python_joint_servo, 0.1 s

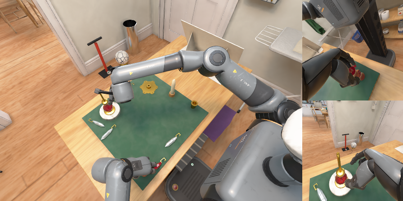R joints 110 23 -95 60 -102 69 -58, 681 108 161, 30 37 -88, 68 -73 -7, 33, tips 17 13 123, 27 80 125, 6 44 75, -13 40 67. L joints 1 77 7 138 122 -92 -67, 325 230 75, 0 0 -100, 49 87 0, 39, tips 17 -18 124, 26 -74 124, 6 -74 125, -13 -40 67. Torso joints 585. Camera 240 243 762, 39 -37 -84, -72 -70 -3
right.servo_j([1.925, 0.393, -1.665, 1.042, -1.773, 1.212, -1.012])
right.gripper.move(0.033)
right.move_thumb(0.017, 0.013, 0.123)
right.move_index(0.027, 0.080, 0.125)
right.move_middle(0.006, 0.044, 0.075)
right.move_ring(-0.013, 0.040, 0.067)
left.servo_j([0.011, 1.350, 0.126, 2.409, 2.134, -1.597, -1.176])
left.gripper.move(0.039)
left.move_thumb(0.017, -0.018, 0.124)
left.move_index(0.026, -0.074, 0.124)
left.move_middle(0.006, -0.074, 0.125)
left.move_ring(-0.013, -0.040, 0.067)
torso.move(0.585)

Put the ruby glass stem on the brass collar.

right.move_thumb(0.017, 0.012, 0.123)
right.move_index(0.026, 0.080, 0.125)
right.move_middle(0.006, 0.044, 0.074)
right.move_ring(-0.013, 0.040, 0.066)
left.gripper.move(0.031)
left.move_thumb(0.017, -0.023, 0.124)
left.move_index(0.026, -0.071, 0.124)
left.move_middle(0.006, -0.069, 0.125)
